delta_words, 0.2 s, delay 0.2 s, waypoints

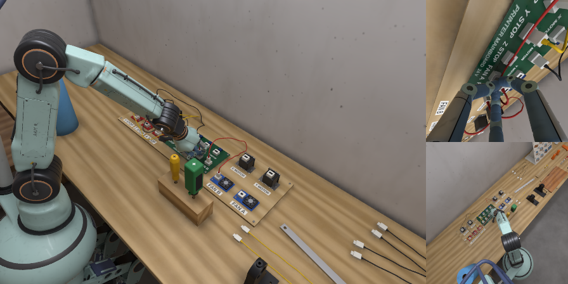R -27 769 757, 38 88 30, 56 -47 68, 1, tips 0 -2 143, 12 4 145, -11 3 145. Base. Camera 1679, 3 69 73, 100 -4 0

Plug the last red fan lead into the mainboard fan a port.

R right 2 down 2 tipnear 3 tipleft 3 open 4t500510493i480490488m521492487 B500501500
